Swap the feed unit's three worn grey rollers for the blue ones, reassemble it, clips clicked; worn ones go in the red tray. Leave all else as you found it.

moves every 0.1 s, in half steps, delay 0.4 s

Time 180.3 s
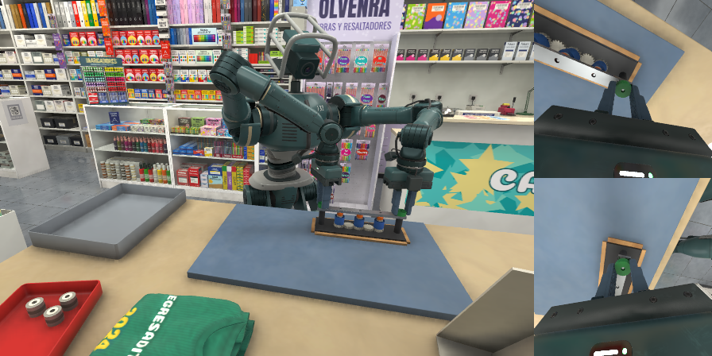C520 R538595436500600500481500598024e472503439 L590594424500600500600500498025e630534487

hold
R500500500
R500500500500476500500 L501500502500476500500
R500500500501434502500 L500500500500434500500e498490501
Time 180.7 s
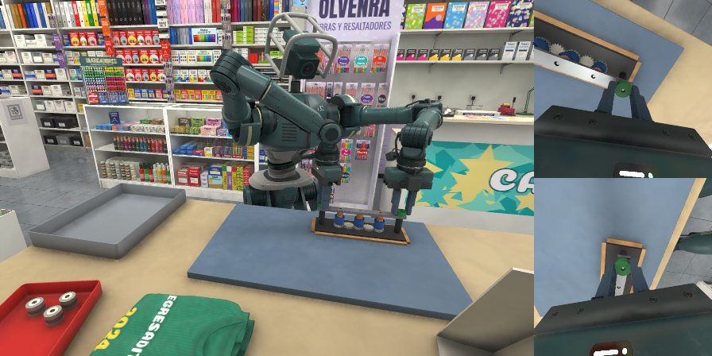C520 R538595436500600500483500599028e472503440 L590594423500600500600500496030e630534487

R499500498501404502500 L500500500500406500500
R500500497500396500500 L500500500500398500500
R502500499500396500500e491518489 L500500500499396498500
R501500502500396500500 L500500500499394498500
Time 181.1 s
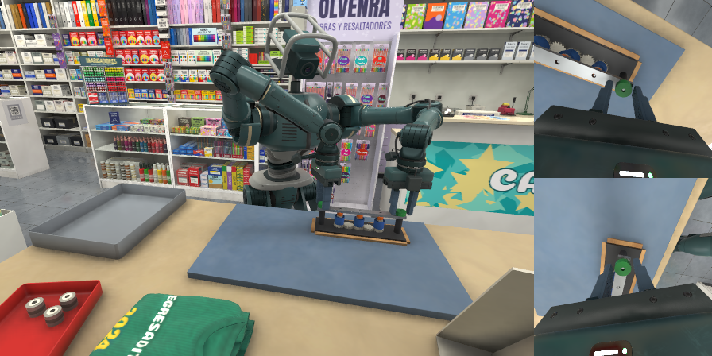C520 R538595436500600500476500597035e472503439 L590594424500600500600500502035e630534487

R500500500500396500500 L500500500500394500500
R500500500500396500500 L500500500500396500500
R502500499500394500500 L500500500500396500500e497488500
R500500500500394500500 L498500501500396500500
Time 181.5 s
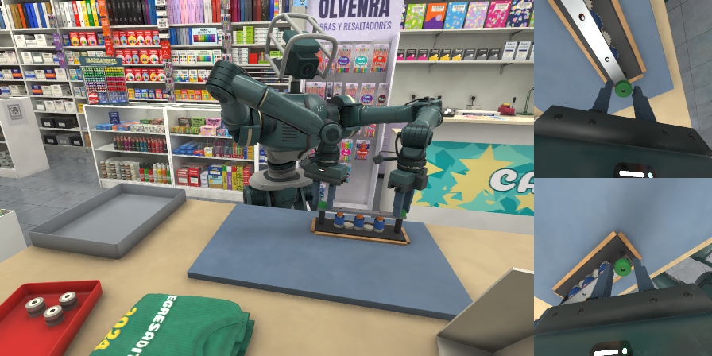C520 R538595436500600500423500563035e469508436 L590594423500600500579500561035e630532487

R500500500500396500500 L500500500499394498500
R500500500500396500500 L500500500499394498500
R500500500501396502500e499514496 L500500500500396500500
R500500500501396502500 L501500502500396500500e496484501
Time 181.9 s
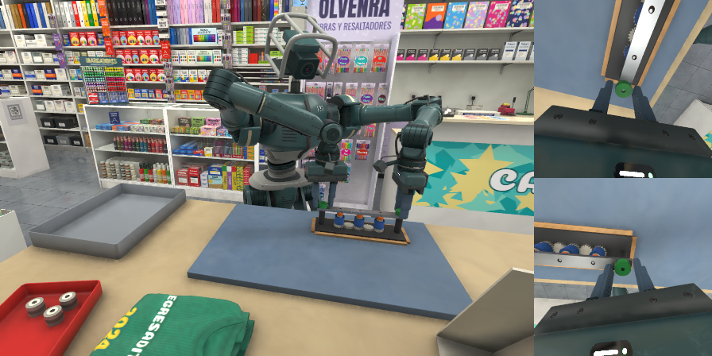C520 R538595436500600500402500480035e467513434 L590594423500600500502500600035e630530487

R503500500500394500500 L501500502499396498500
R500500500500394500500 L500500500499396498500
R500500500500396500500 L500500500500394500500
R500500500500396500500e497512497 L500500500500394500500
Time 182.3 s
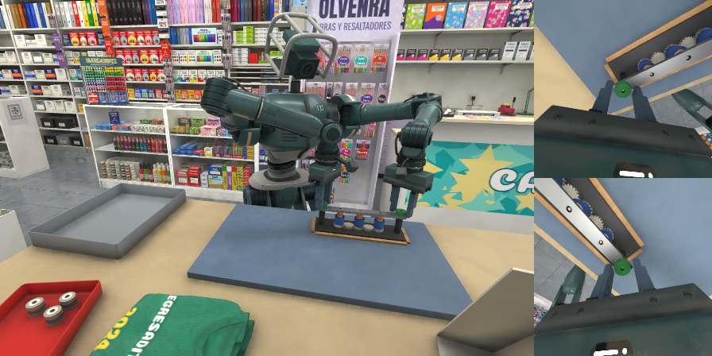C520 R538595436500600500444500417035e466517432 L590594424500600500431500572035e629529487

R500500500501396502500 L500500500500396500500
R500500500501396502500 L500500500500396500500
R500502500500394500500 L500500500499394498500e493482501
R500500503500394500500 L500500500499394498500
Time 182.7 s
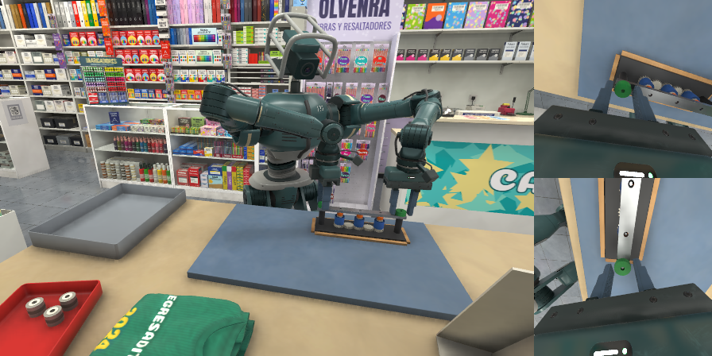C520 R538595436500600500520500402035e465521431 L590594424500600500400500502035e628526487

R498500501500396500500e499506498 L500498500500396500500
R500500500501396502500 L500500500500396500500
R500500500501418502500 L500500500500418500500
R500500500500460500500 L500500500500460500500
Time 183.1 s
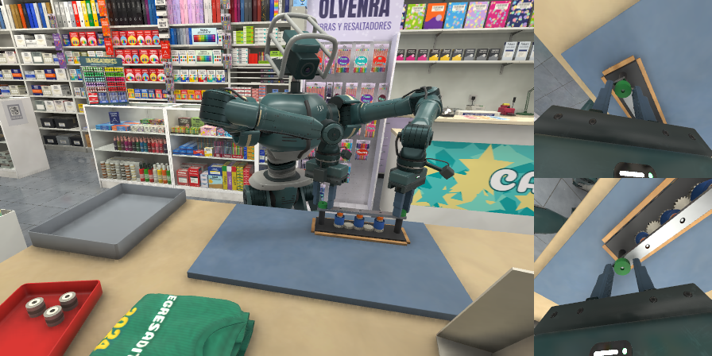C520 R538595436500600500583500445035e464524430 L590594424500600500428500431035e627523487

hold
hold
R500500500500502500493 L500500500500502500493
hold
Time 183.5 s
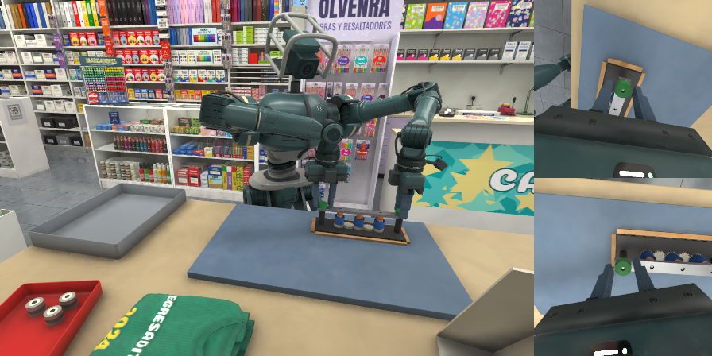C520 R538595436500600500599500514035e464526430 L590594424500600500491500400035e626520487

R500500500500500500500 L500500500500500500500
R500500500500500500493 L500500500500500500493
hold
R500500500500500500493
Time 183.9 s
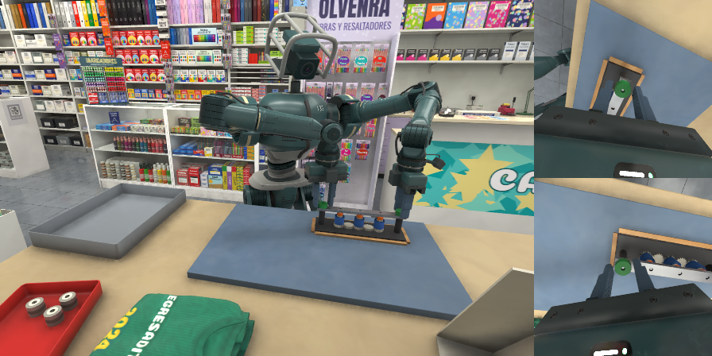C520 R538595436500600500598500518034e464527430 L590594424500600500496500400035e626520487

hold
L500500500500500500493
R500500500500508500500 L500500500500508500504
R500500500500548500500 L500500500500548500500
R500502500500590500500 L500502500500590500500
R502502499500610500500e503486503 L500502500500608500500
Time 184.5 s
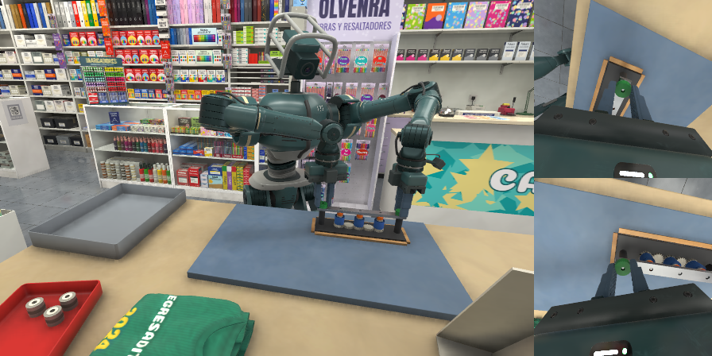C520 R538595436500600500598500518024e464527430 L590594424500600500496500400026e626520487

R502502499499612498500 L500502500500612500500
R500502500499614498500 L500502500501614502500e504512499
R500502500499614498500 L500502500501614502500
R500502500499614498500e505480506 L500502500500614500500
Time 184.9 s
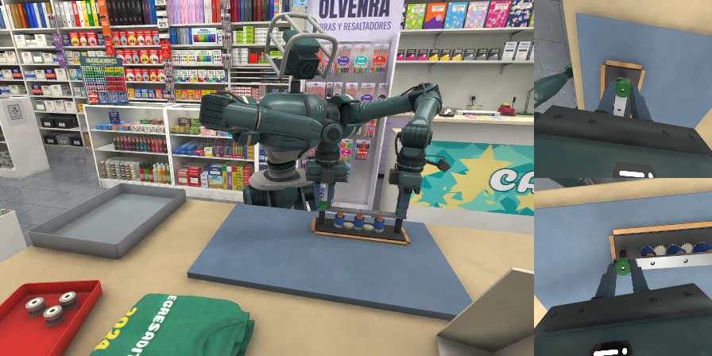C520 R538595436500600500600500493024e464526430 L590594424500600500471500404025e627522487

R500502500499614498500 L500502500500614500500
R499502498499614498500 L500502500500616500500
R499502498497614500500 L500502500501614502500
R499502498497614500500e506478508 L500502500501614502500e503508500
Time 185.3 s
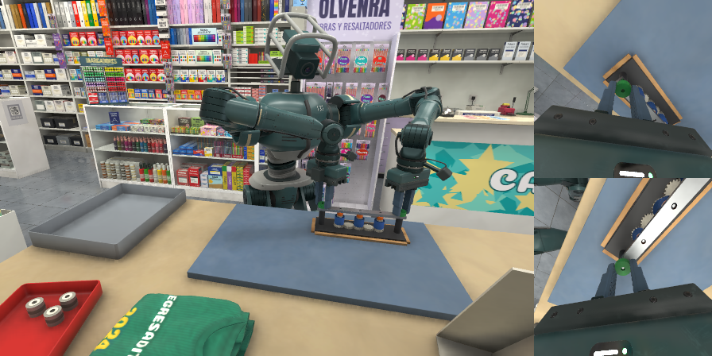C520 R538595436500600501552501415024e465523431 L590594424500600500406500467025e628524487

R499502498497614500500 L500502500501614502500
R499502498497614500500 L500502500501614502500
R499502498498614501500 L500502500501614502500
R499502498498614501500e511474509 L500502500501614502500
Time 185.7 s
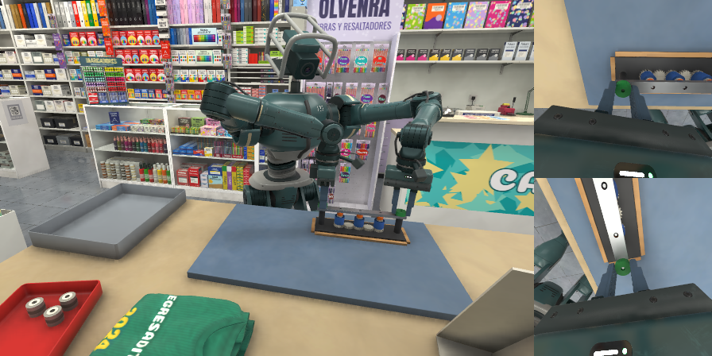C520 R538595436500600501470501405024e466519432 L590594424500600500413500550025e629528487

R499502498498614501500 L500502500500614500500
R500502500498614501500 L500502500500616500500
R500502500498608501500 L499502498502608499500e499504498
R500502500500570500500 L500502500502570499504
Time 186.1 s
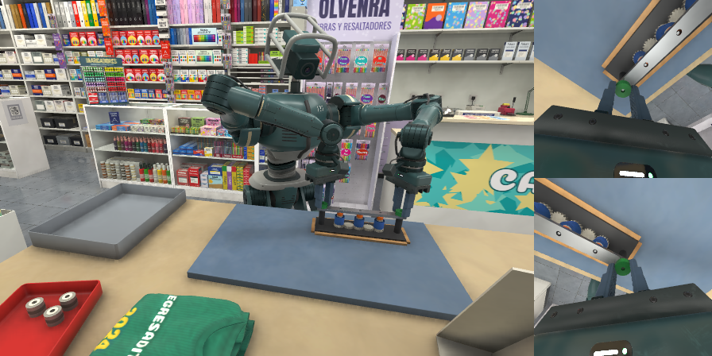C520 R538595436500600501413500450024e467515433 L590594424500600500470500595025e630530487

R500502500500528500504
R499500498500508500500
L499500498501500502504
hold
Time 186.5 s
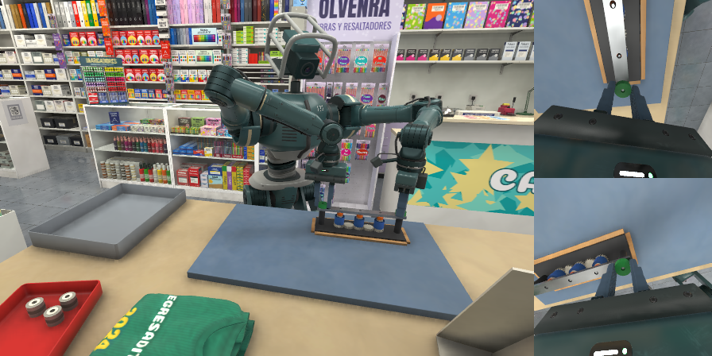C520 R538595436500600500408500539025e469510435 L590594424500600500558500581027e630532487

L500500500500500500500
hold
hold
L499500498500526500500
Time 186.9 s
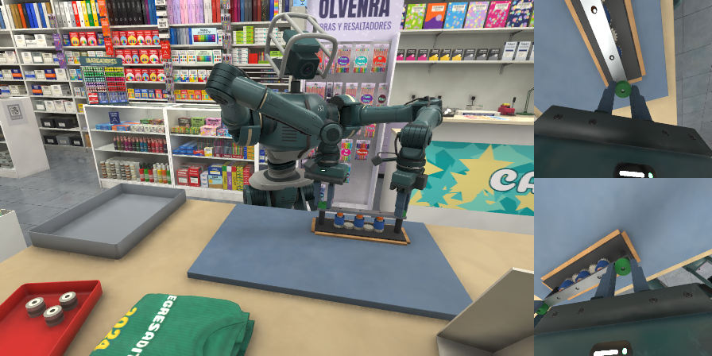C520 R538595436500600500413500549026e469510436 L590594424500600500568500574025e630532487

L499500498500550500500
L499500498500538500500
hold
L500500497500504500504
hold
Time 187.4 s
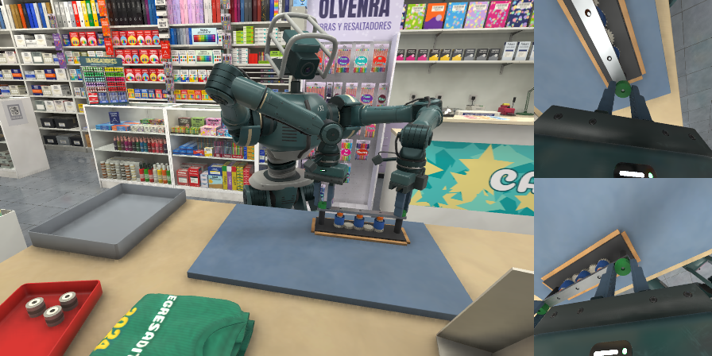C520 R538595436500600500413500549026e469510436 L590594424500600500577500564025e630532487

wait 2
L500500497498530501500
L500500497498552501500
L499500498500540500500
L498500501500518500504
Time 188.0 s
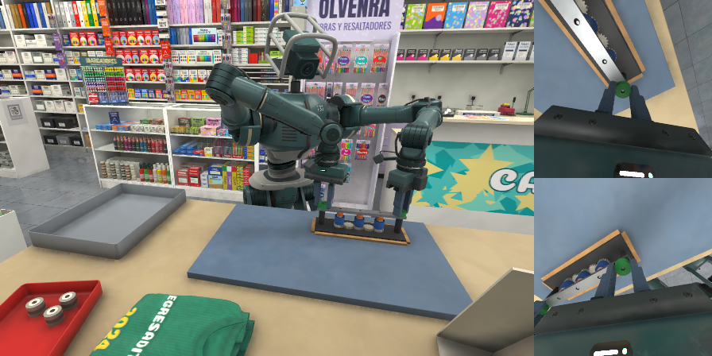C520 R538595436500600500413500549026e469510436 L590594424500600501583500556025e630533487

L500500500500506500500
hold
hold
hold
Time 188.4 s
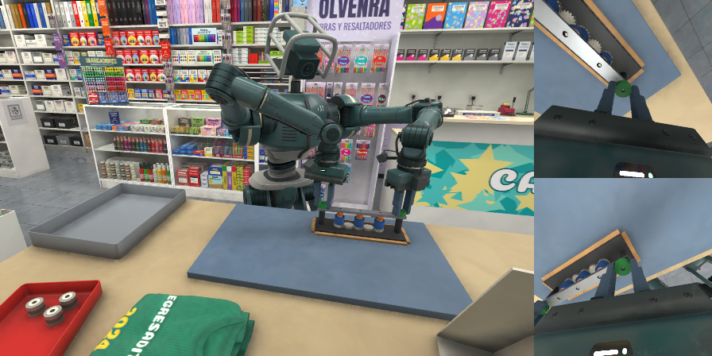C520 R538595436500600500413500550026e469509436 L590594424500600500593500537026e630533487

L500500500500528500500
L500500500500550500500
L498500501500538500500
L500500500500516500504
hold
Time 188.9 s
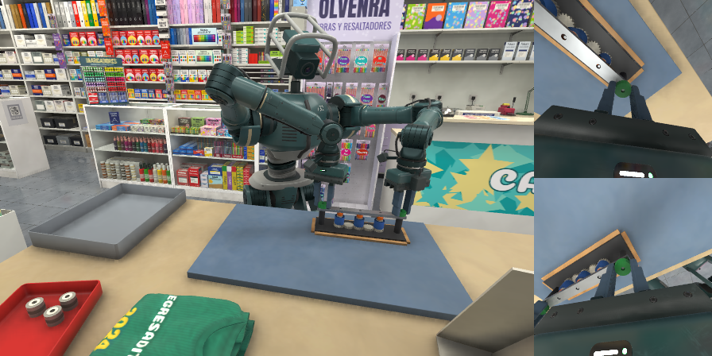C520 R538595436500600500413500550026e469510436 L590594424500600500594500534026e630533487

hold
hold
L499500498500500500504
hold
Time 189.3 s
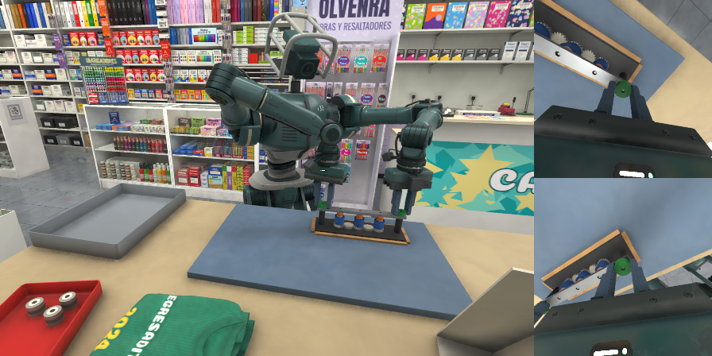C520 R538595436500600500413500550026e469510436 L590594424500600500600500510026e631534487

hold
L499500498500500500510
L499500498500500500509
L500500500
hold
L500500500499476498500e500488503
L500500500499434498500
L500500500500406500500
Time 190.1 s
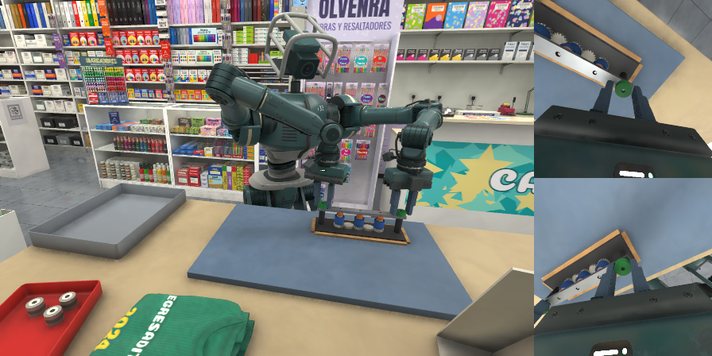C520 R538595436500600500413500550026e469510436 L590594423500600500600500509035e630534487

L500500500500396500500
L500498500500396500500
L500500500500396500500
L500500500500394500500
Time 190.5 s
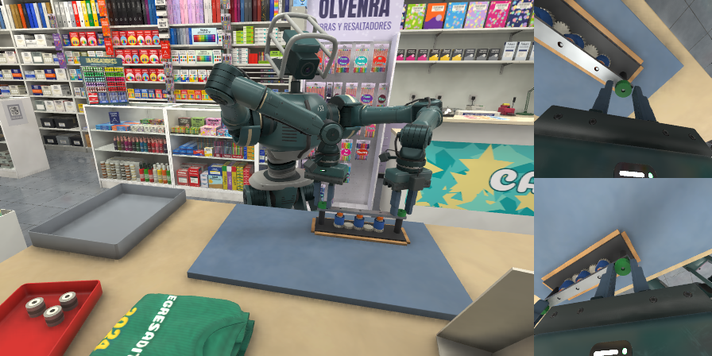C520 R538595436500600500413500550026e469510436 L590594424500600500595500531035e630532487

L500500500500394500500e496488498
L500500500500396500500
L500500500499396498500
L500500500499396498500
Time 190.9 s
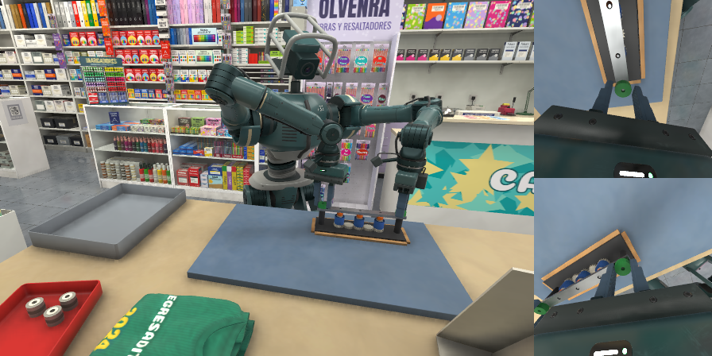C520 R538595436500600500413500550026e469510436 L590594424500600500546500589035e630532487

L497500500500396500500
L498500501500396500500e494484500
L500500500500396500500
L500500500500394500500
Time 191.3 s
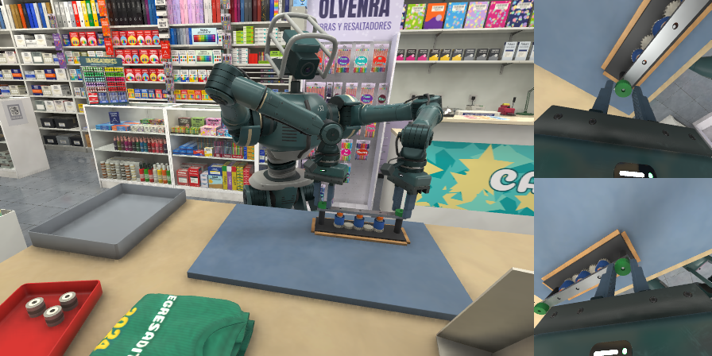C520 R538595436500600500413500550026e469510436 L590594424500600500479500598035e630530487

L502500499500394500500
L500500500499396498500
L500500500499396498500
L500500500500394500500
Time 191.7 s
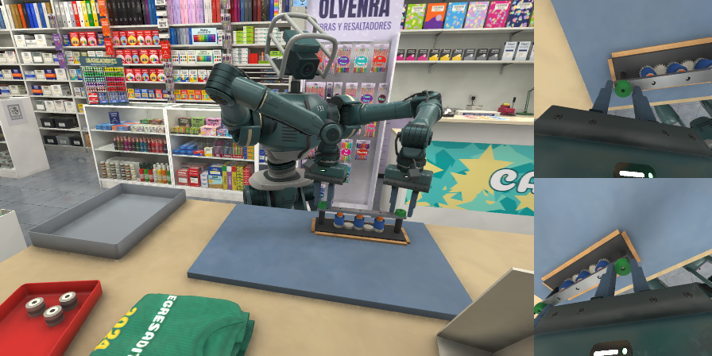C520 R538595436500600500413500550026e469510436 L590594424500600500411500546035e629527487

L500500500500394500500e492482499
L500500500500396500500
L500498500500396500500
L500500500502396499500
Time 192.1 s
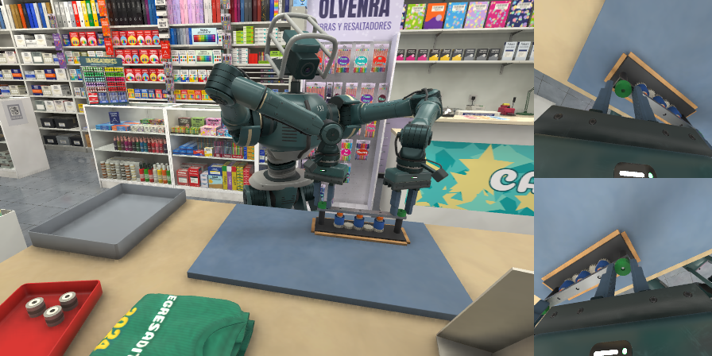C520 R538595436500600500413500550026e469510436 L590594424500600500405500469035e628525487

L499500498500396500500
L500500500500418500500
L500500500500460500500
L500500500
